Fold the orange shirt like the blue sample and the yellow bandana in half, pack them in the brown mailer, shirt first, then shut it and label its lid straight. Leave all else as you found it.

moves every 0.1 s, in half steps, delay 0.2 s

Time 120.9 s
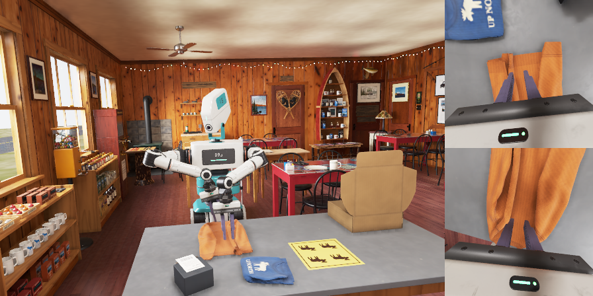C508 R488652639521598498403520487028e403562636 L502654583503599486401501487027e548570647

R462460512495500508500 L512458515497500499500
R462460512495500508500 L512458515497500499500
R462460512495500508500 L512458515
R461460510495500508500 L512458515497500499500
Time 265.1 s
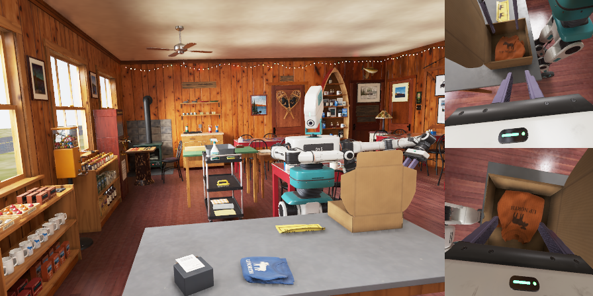C508 R692633656534594504513500401114e596572654 L762609677439579492487500599035e785573754

R482486498
R491492499
hold
hold
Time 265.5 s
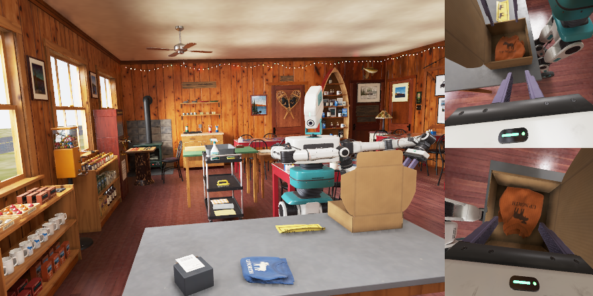C508 R687629656534594504512500401114e589570653 L762609677439579492487500599035e785573754

R496500501502500499460 L495502498502496499505
R491498499502500499460 L490506495505492496500
R487498499499500498460 L486508492508486493500
R482496498499500498500 L481510490510480492500
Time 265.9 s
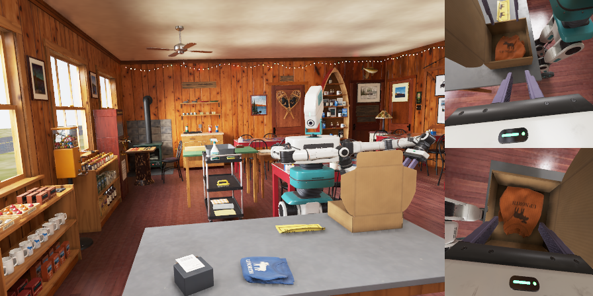C508 R686629656534594505512500401114e588570653 L761609677440579491485499599035e785573754

R477494496501500497500 L477514490512476491500
R473494497500500496460 L474514488514474491500
R473496497500500496460 L474514488513472489500
R473494497501500497461 L474516488513470489500
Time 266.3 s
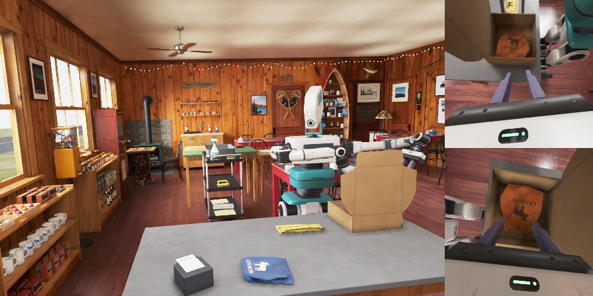C508 R682628655536593505512500401074e583570654 L757612675447584489469493595040e785573755

R473494497501500497500 L474516488515470490500
R473494497501500497500 L473514487515472490500
R474496495501500497500 L472514487513472489500
R473496495501500497500 L472516489513472489500
